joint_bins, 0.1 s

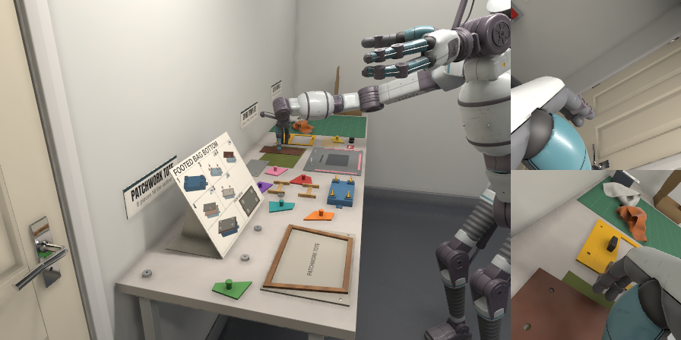R joints 61 57 -33 64 29 -102 111, 647 -796 38, 0 0 -100, -50 -86 0, 101, tips 21 -3 154, 34 118 155, 9 119 155. L joints 68 23 2 114 11 -81 107, 839 366 588, 89 -45 -9, -43 -88 19, 119, tips 21 14 152, 30 -130 154, 6 -130 154. Torso joints 485. Base. Camera 1229 1035 636, -21 -91 -36, -97 23 -1

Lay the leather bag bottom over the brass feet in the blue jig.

127 127 128 127 128 129 128 216 128 128 128 128 128 128 128 128 128 128 128 128 128 128 128 128 255 128 128 128 128 128 128 128 128 128 128 128 128 128
